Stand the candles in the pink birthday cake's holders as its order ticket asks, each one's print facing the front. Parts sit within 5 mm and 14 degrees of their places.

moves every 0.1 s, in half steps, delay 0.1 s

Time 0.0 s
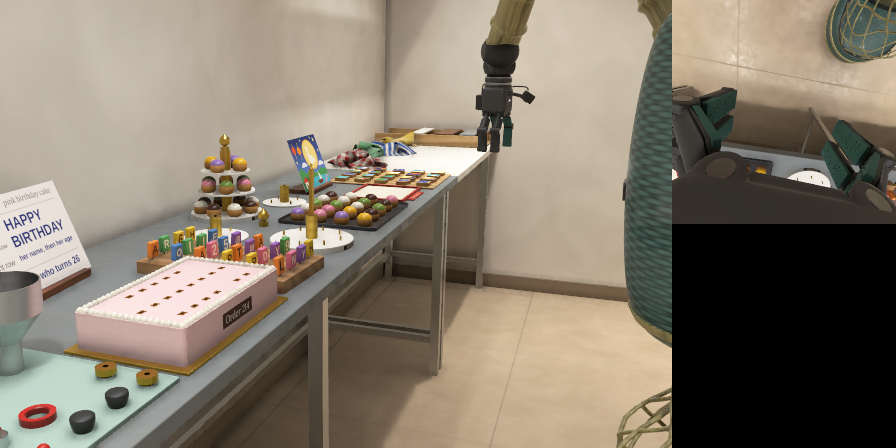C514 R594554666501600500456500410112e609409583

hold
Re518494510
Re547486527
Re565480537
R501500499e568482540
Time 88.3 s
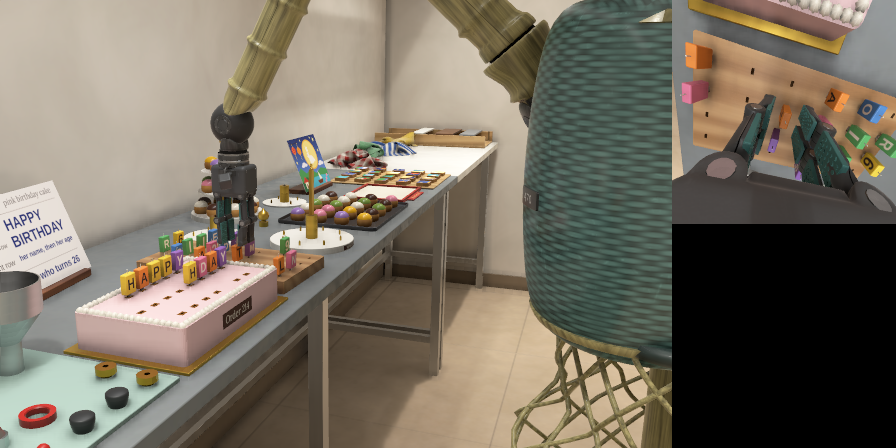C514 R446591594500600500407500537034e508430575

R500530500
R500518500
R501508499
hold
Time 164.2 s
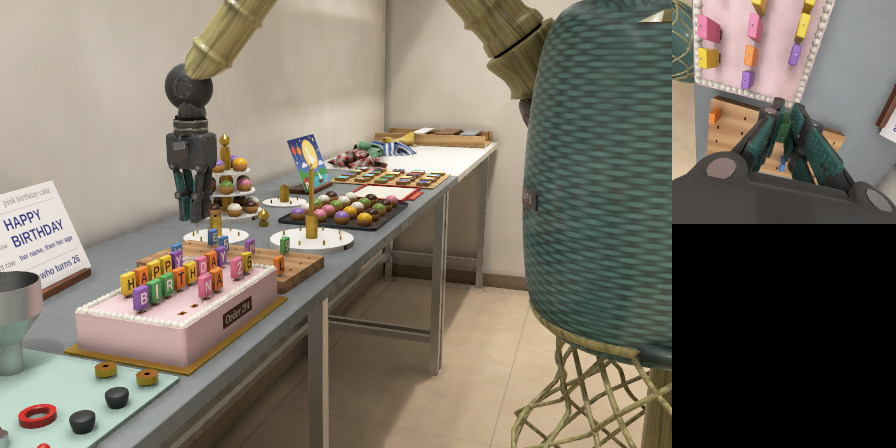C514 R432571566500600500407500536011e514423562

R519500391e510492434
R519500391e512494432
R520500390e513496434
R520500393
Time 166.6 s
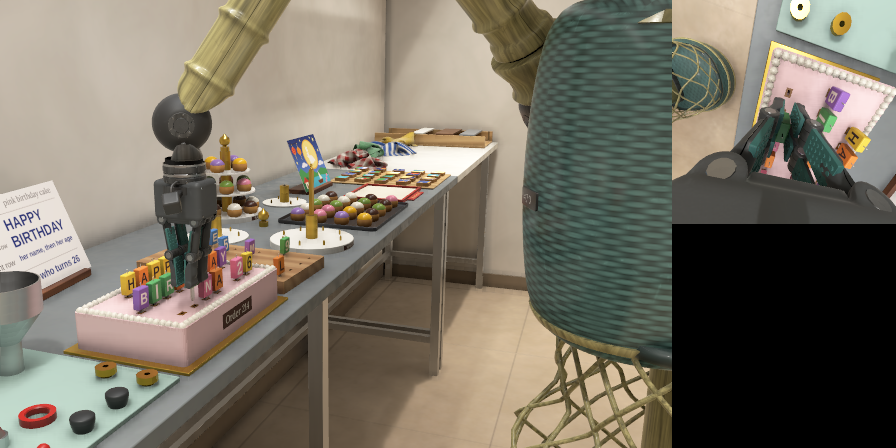C514 R443582502500600500406500534011e517428518

R501524501
R500524500
R500522500
R500512500
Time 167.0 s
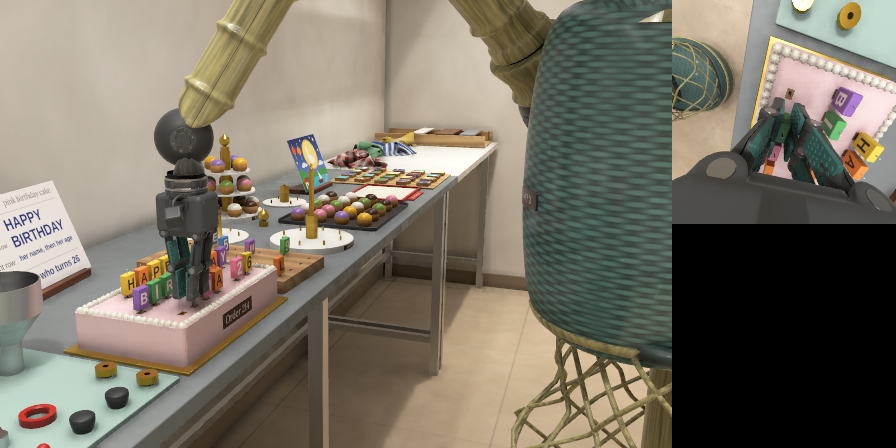C514 R443587503500600500406500534011e514431518

hold
hold
R500500500501500501523
hold
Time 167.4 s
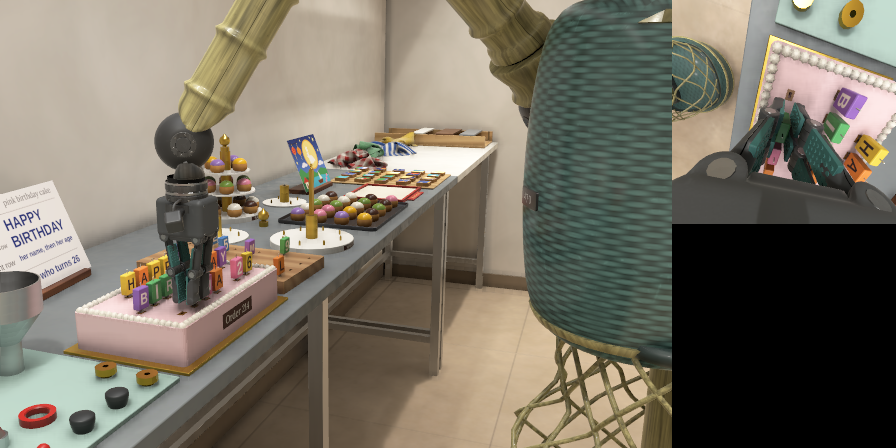C514 R443588503500600500406500534011e513432518

hold
hold
R500498500
R501486499e504492510
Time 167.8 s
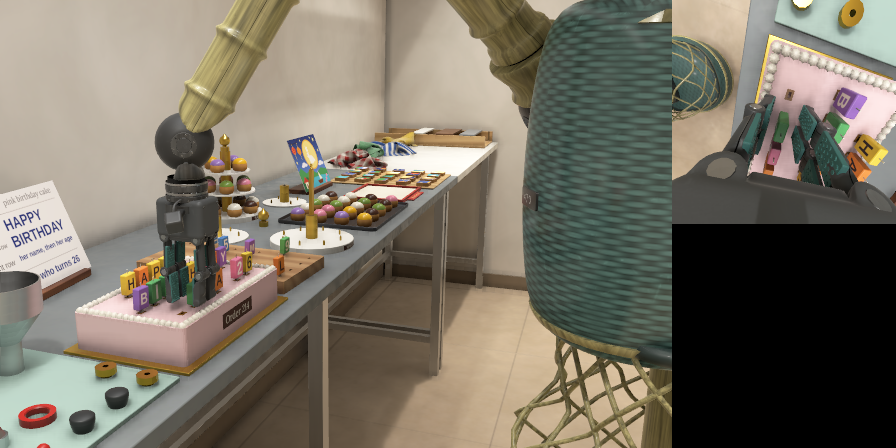C514 R443588503499600500406499534035e513432517

R501472501e511482514
R507454516e524470519
R515444533499502499500
R527458561
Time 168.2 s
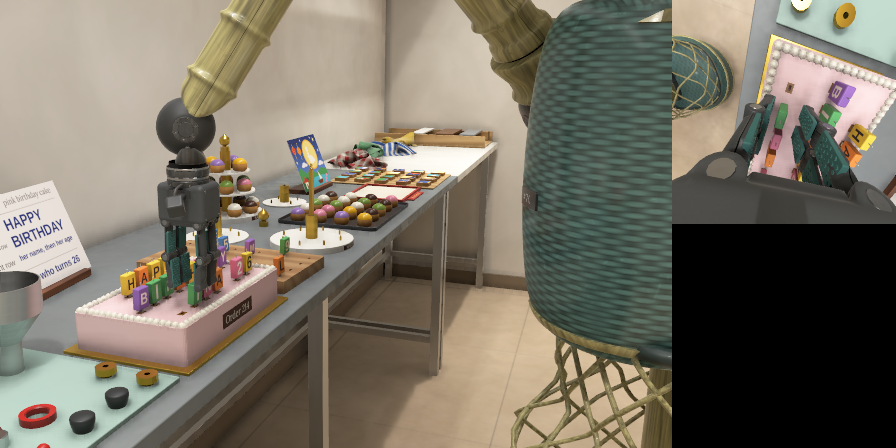C514 R444581505499600500406499534035e516428520

R534482585500502500500
R538498598
R539502599501502499500
R539504596e505482565
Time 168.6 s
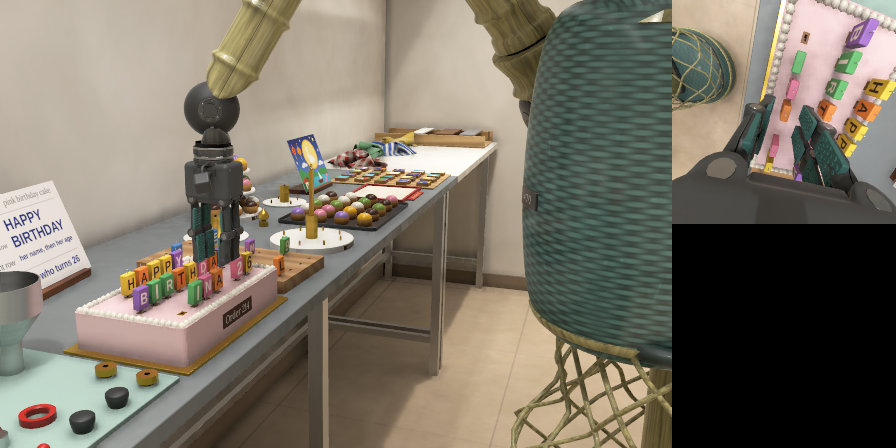C514 R451577523499600500406499535035e521421531

R539504596500502500500
R539504599500502500500
R539504599501502499500
R539506596501502499500
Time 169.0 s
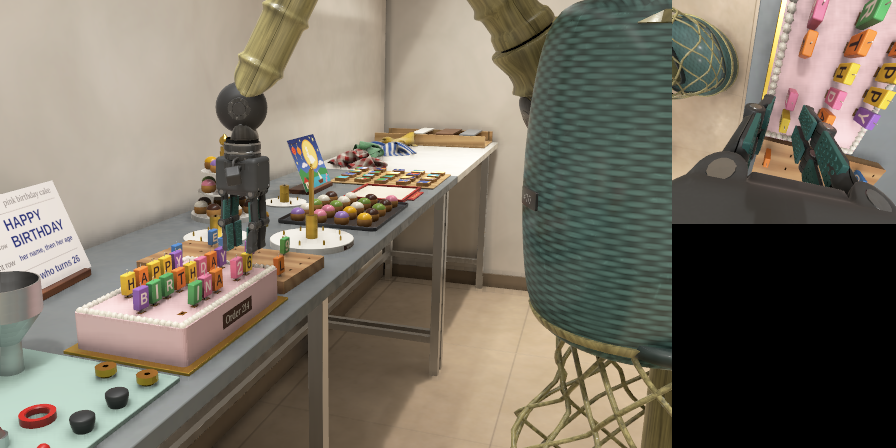C514 R460578544499600499407500536035e523417546

R536510594
R532518586501502499500
R529524575
R522528557e487510544
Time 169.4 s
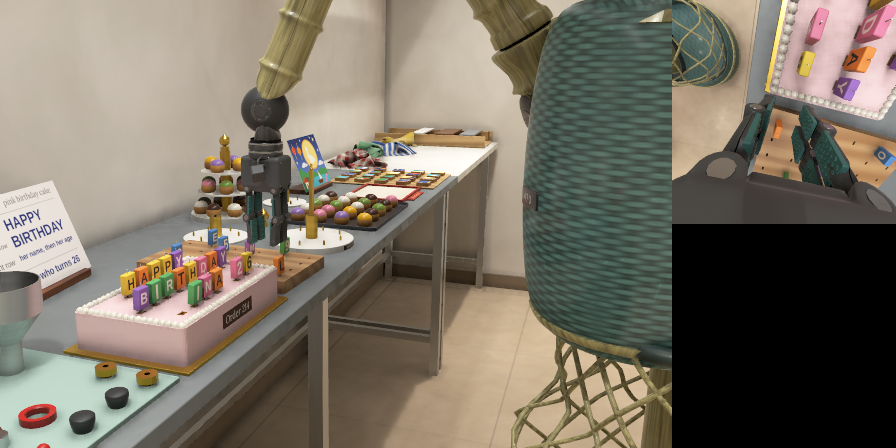C514 R467580562500600499407500538035e524415559

R517528540
R508524525
R506518514
hold
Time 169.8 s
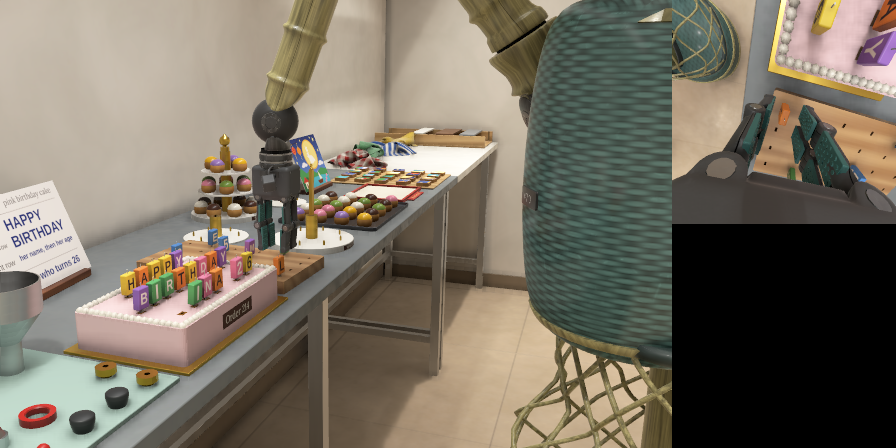C514 R470587572500600500407500538035e521418567

hold
hold
R500516500
R500532500
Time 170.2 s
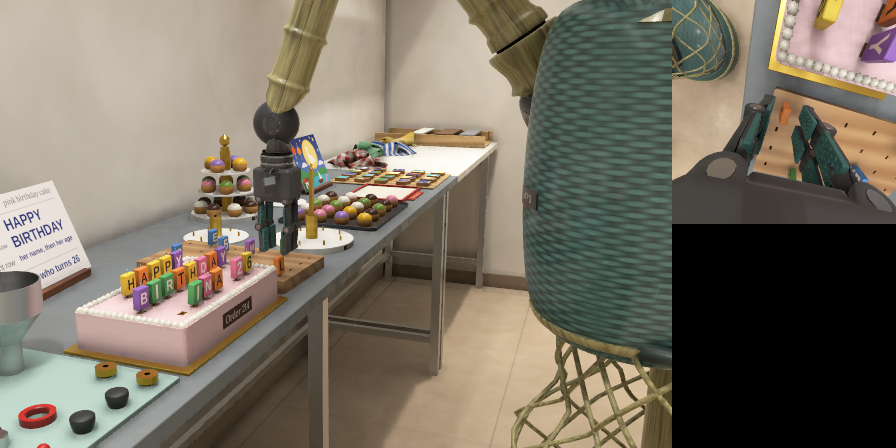C514 R471587572500600500407500538035e520419567

R499542499
R499540499
R501530499
R500520500
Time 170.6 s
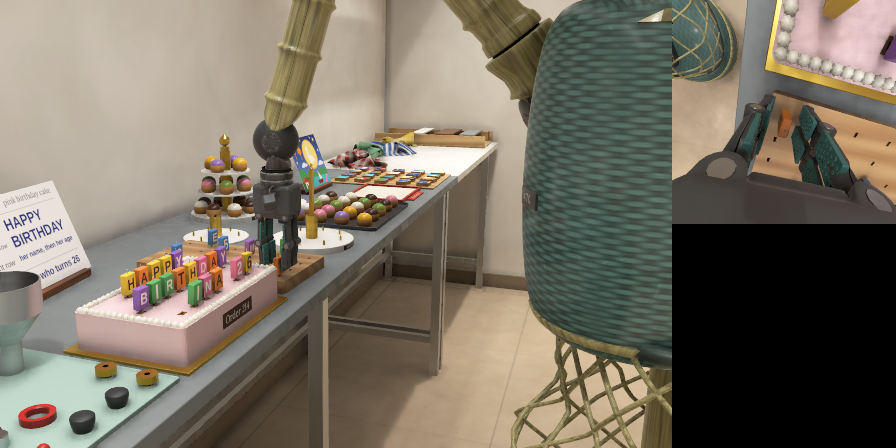C514 R471596572500600500407500538035e514424568

hold
hold
R501500499500500500466
hold
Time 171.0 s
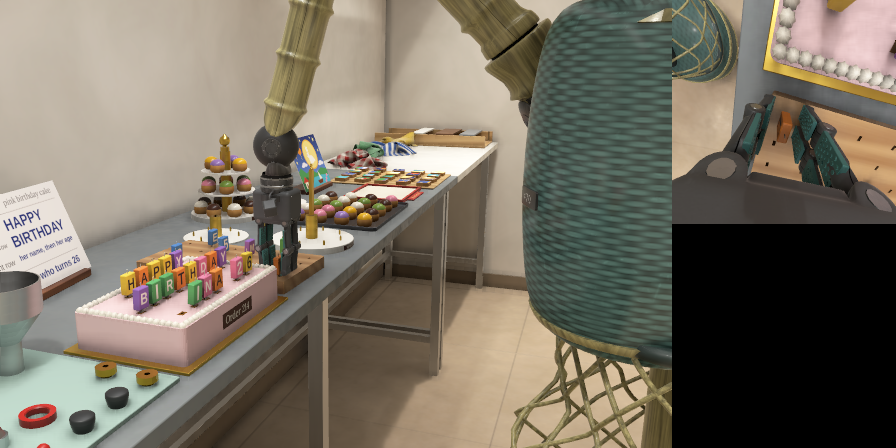C514 R471598572500600500407500538035e512426568

hold
hold
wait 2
R500496500
R500484500
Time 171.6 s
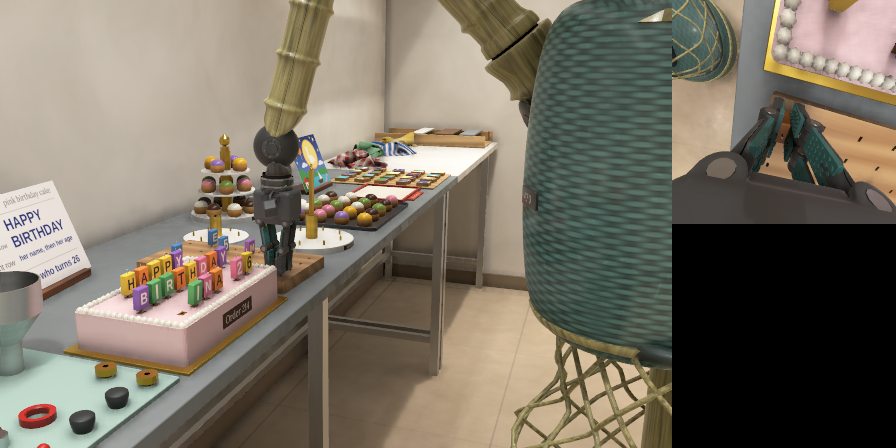C514 R471598572500600500407500538011e512426568

R501466499
R500440497
R500418494500498500500
R494406480e572444485
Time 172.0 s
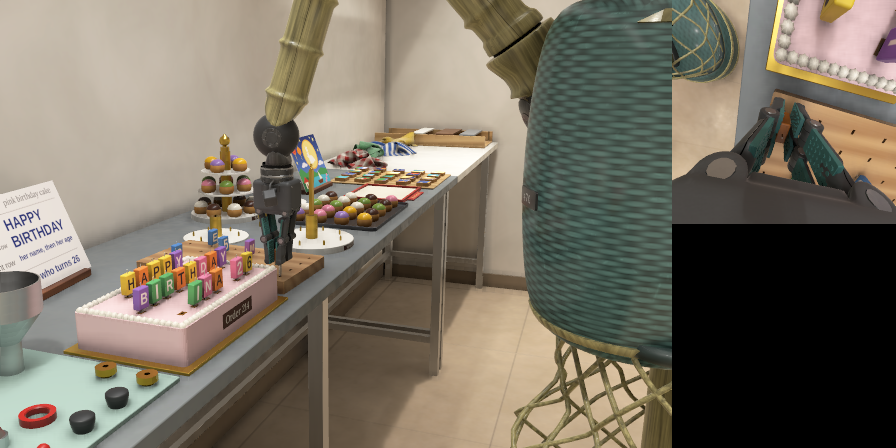C514 R471593572500600500407500538011e517421567

R486410460e567452473
R475432435500498500500e541470454
R466458415e517486441
R464482404e496502436
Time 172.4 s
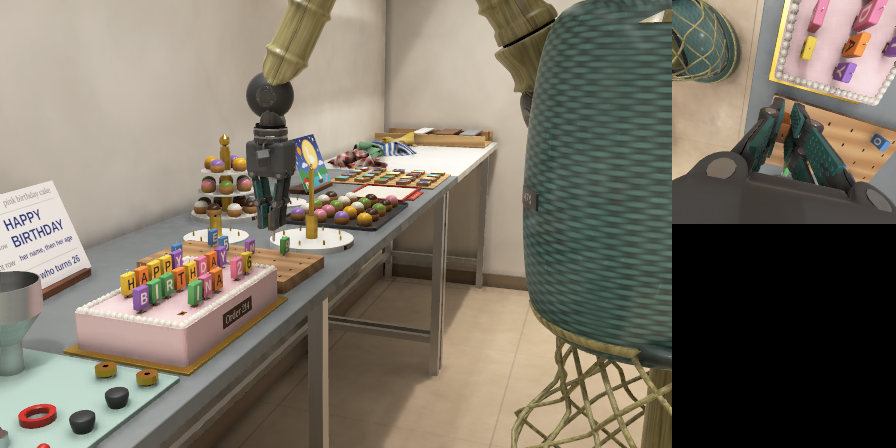C514 R468573564500600500407500536011e530411560

R461496401e486512438
R461500401500498500500e482516439
R461500401e483518441
R461500401e485518439
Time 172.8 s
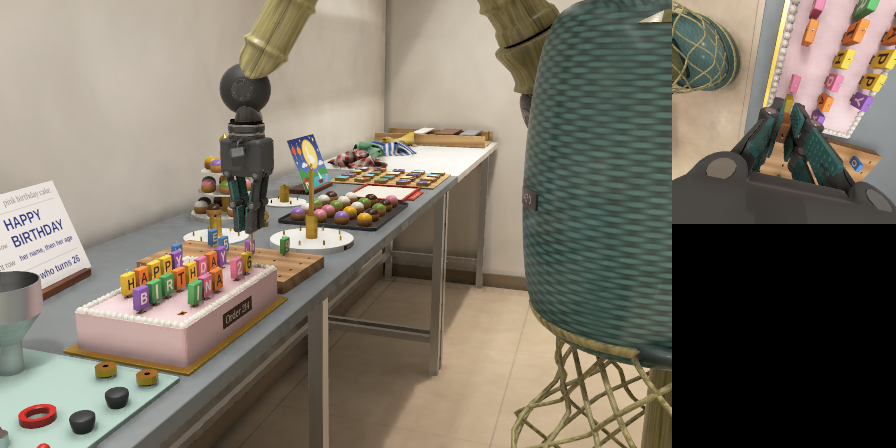C514 R459571543500600501407500536011e528413546

R461502401
R462502402499498501500
R464502406
R468500416
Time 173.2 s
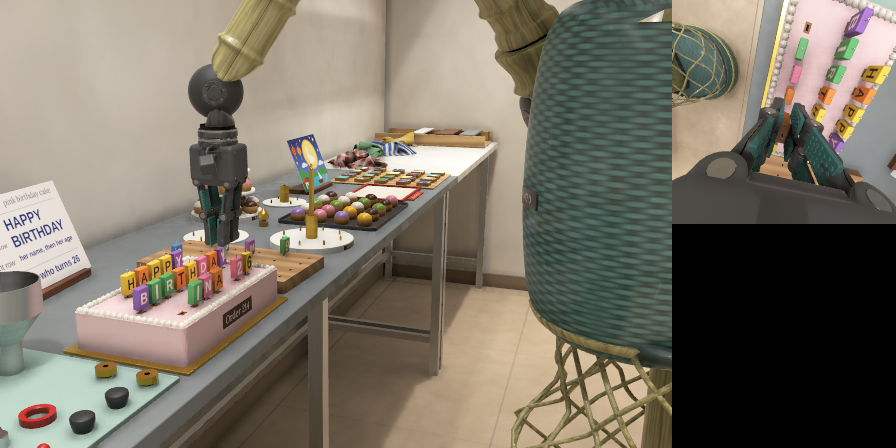C514 R451571522500600501406500535011e525417531

R471500428
R478500443499498501500
R483500455
R487500467e494508491
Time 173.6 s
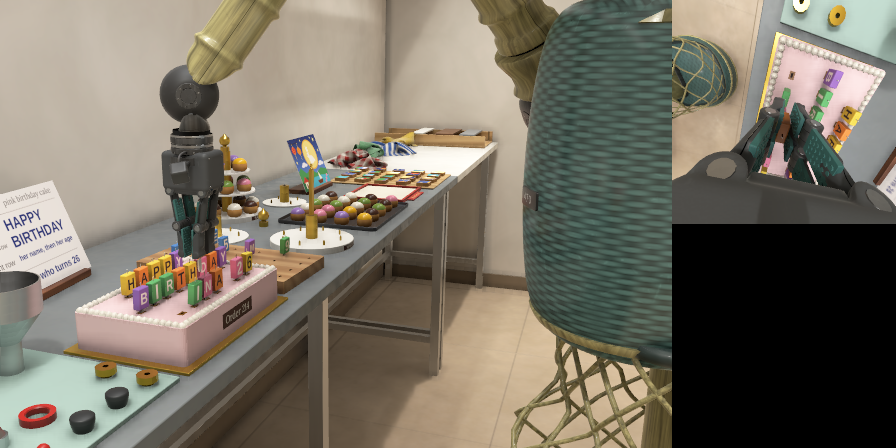C514 R445571507500600501406500534011e523422521

R492500480
hold
R500498497
hold
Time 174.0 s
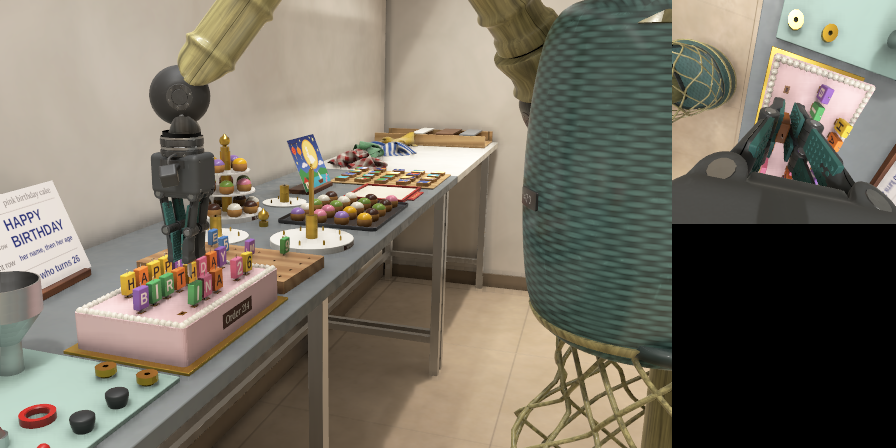C514 R443571501499600500406499534011e522423519

hold
hold
hold
R500500503
hold
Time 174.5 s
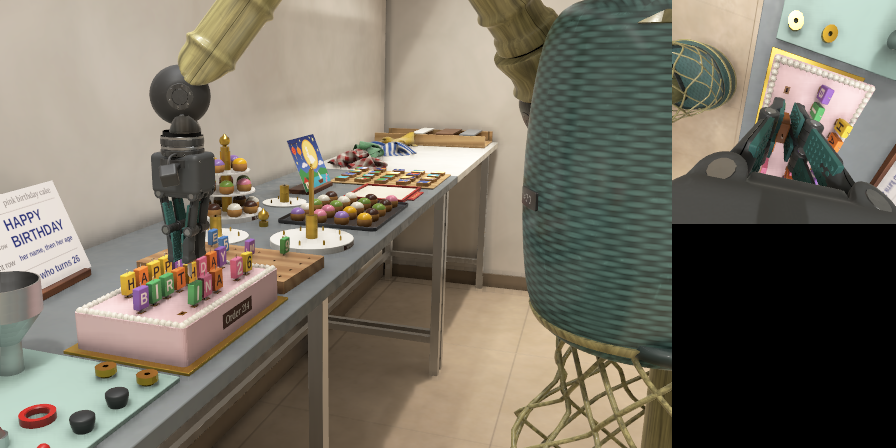C514 R443571501499600500406499534011e523423519

hold
R500500500
hold
R500500500
R497502492
R493506479e492510494
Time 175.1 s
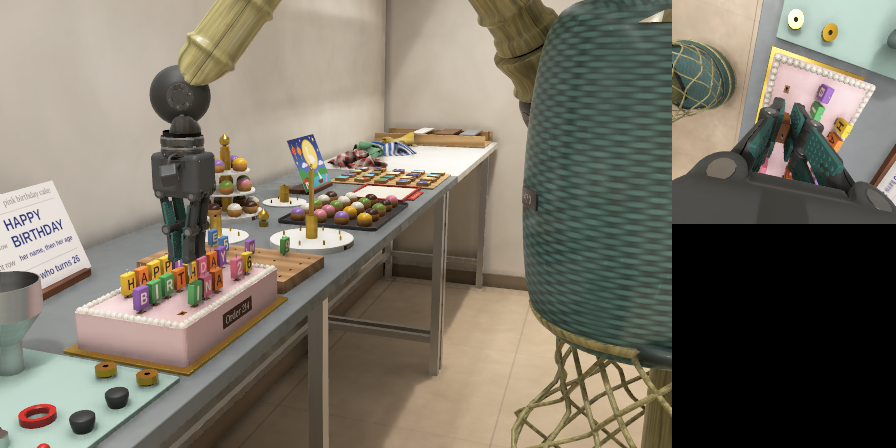C514 R443571501499600500406499534011e522423519

R489512469e482514501
R489522466e475520500
R490532473
R494542486
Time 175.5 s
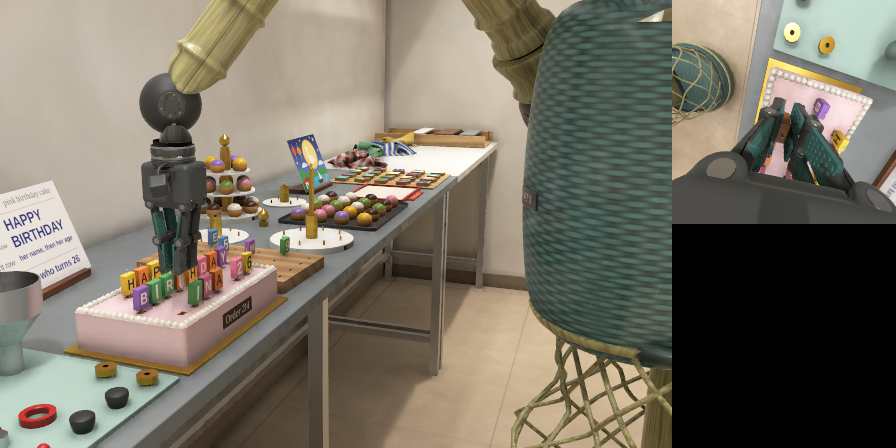C514 R441574495500600500406500534011e519426519

R499540496
R500532503
R503526506
R503524503
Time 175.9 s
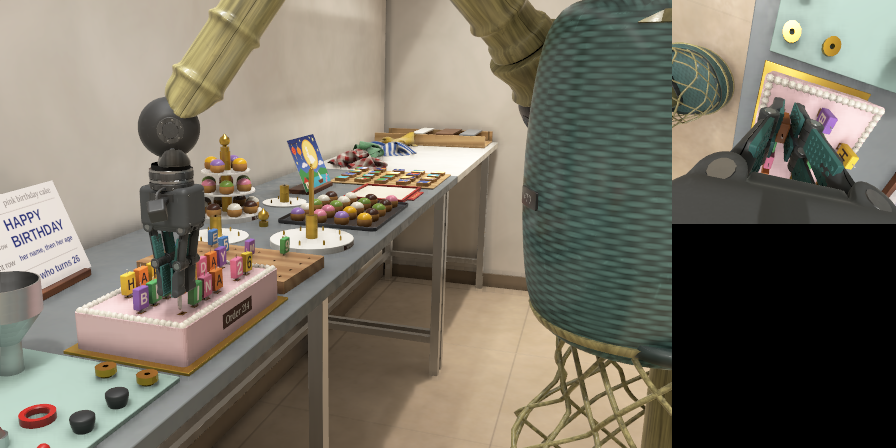C514 R440583494500600500406500534011e515431517

R501524501
R500528500
R500524500
hold
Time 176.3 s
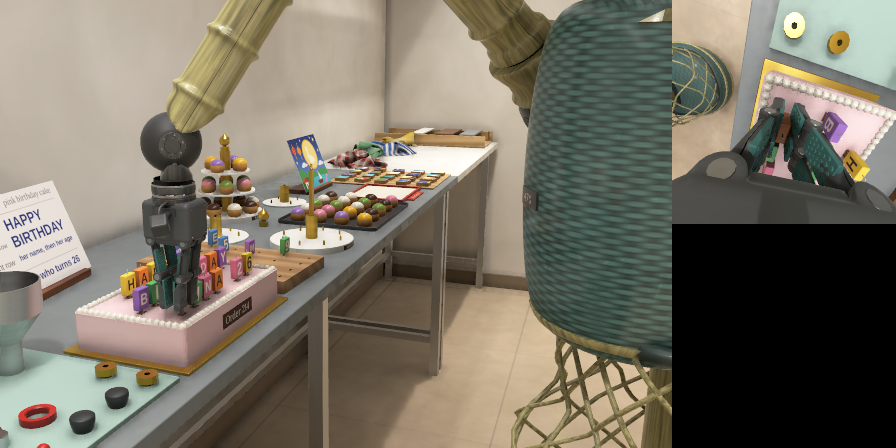C514 R440588494500600500406500534012e512434516

hold
hold
hold
R500500500500500500523
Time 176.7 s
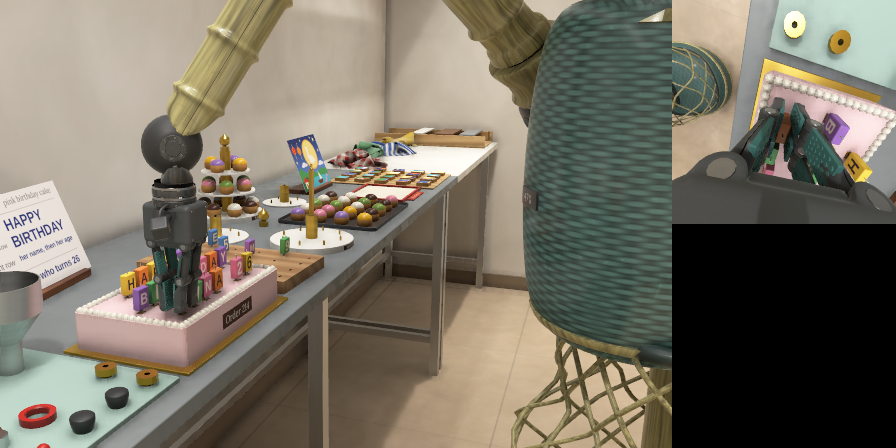C514 R440589494499600500406499534011e512434516

hold
hold
hold
R500492500
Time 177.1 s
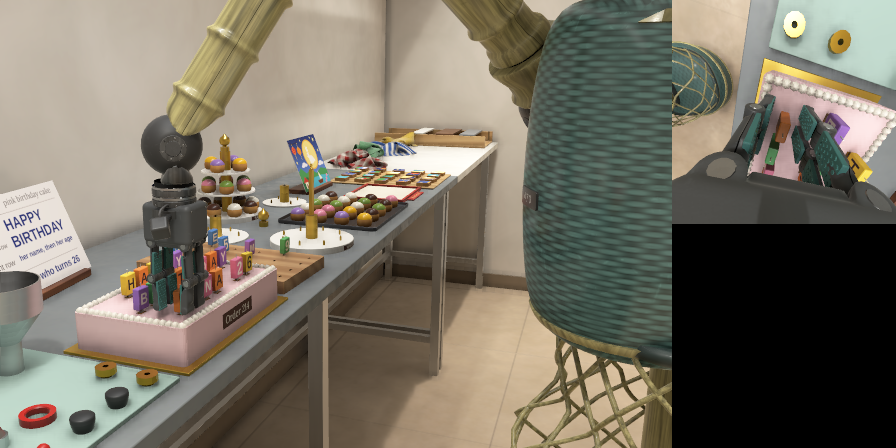C514 R440589494499600500406499534035e512434516

R500480500
R500460500
R501436499e528466517
R511420500501500499540
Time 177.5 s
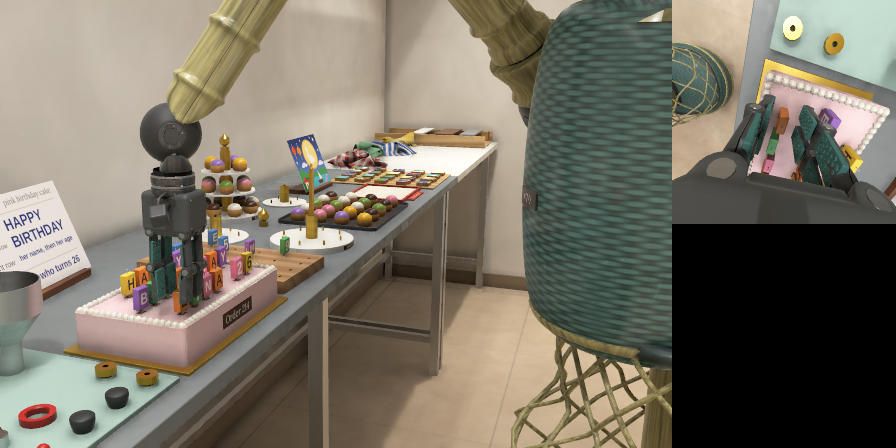C514 R440582494499600500406499534035e514432516

R528410503499500499540
R548418503499500499540
R562438503500500500540
R562460503501500499540
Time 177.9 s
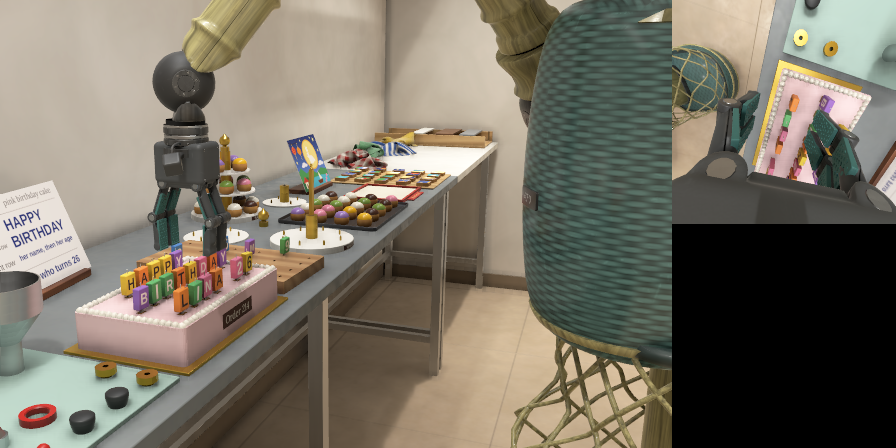C514 R446566495500600500406500534070e526420520

R554472503501500499534
R541480502
R530488502
R516494501
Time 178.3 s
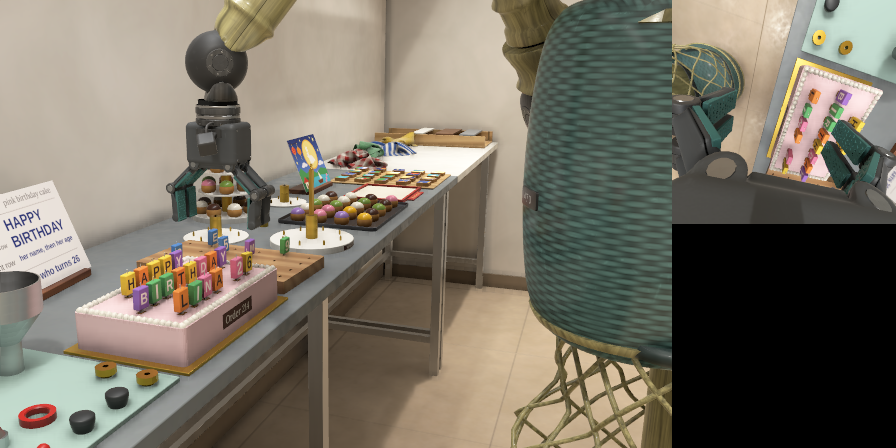C514 R458559495499600500406499534112e537413520

R506498500
hold
hold
hold
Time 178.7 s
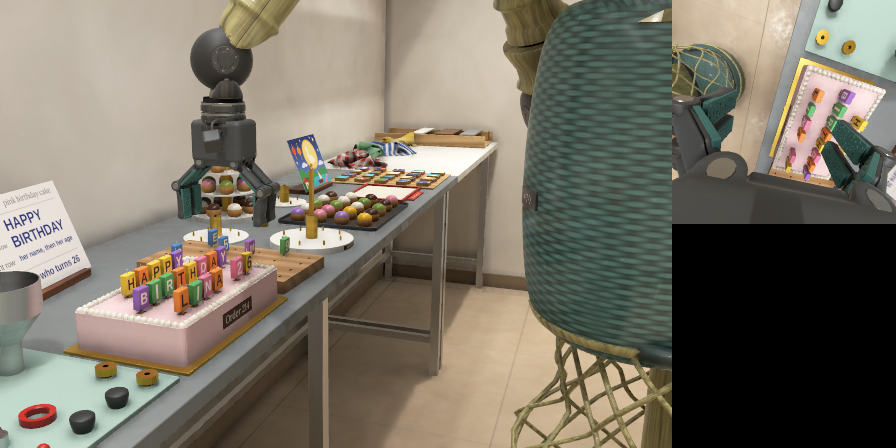C514 R459558496500600500406500534112e539412520

hold
hold
hold
hold
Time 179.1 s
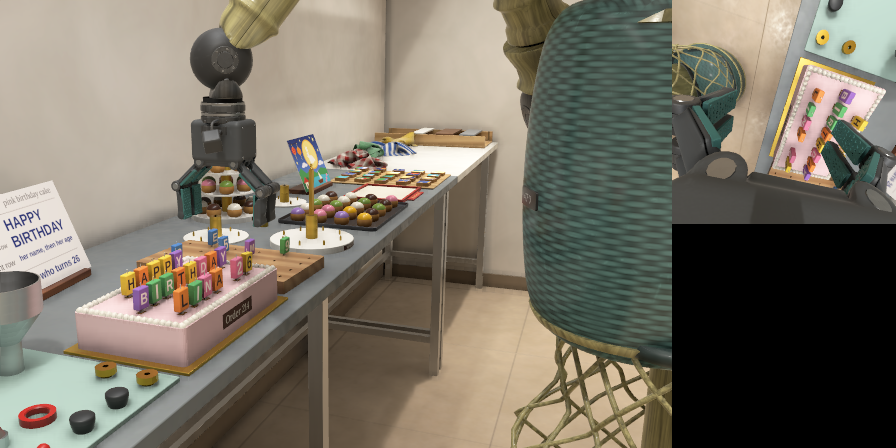C514 R459558496500600500406500534112e539412520

hold
hold
hold
hold
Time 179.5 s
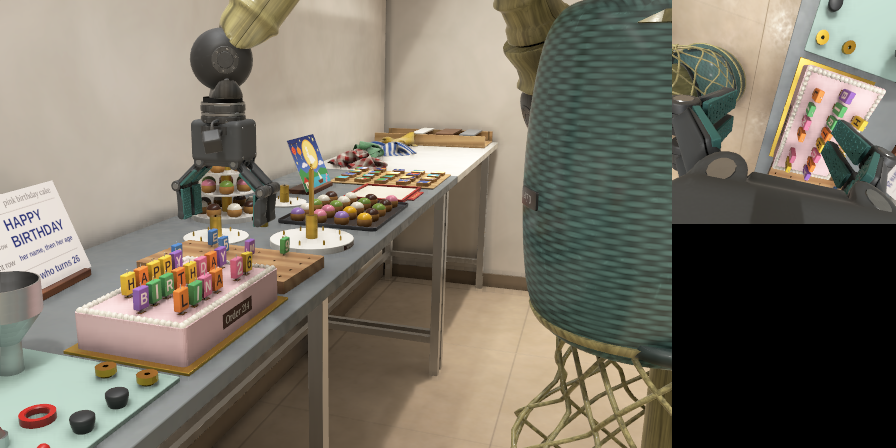C514 R459558496500600500406500534112e539412520

done
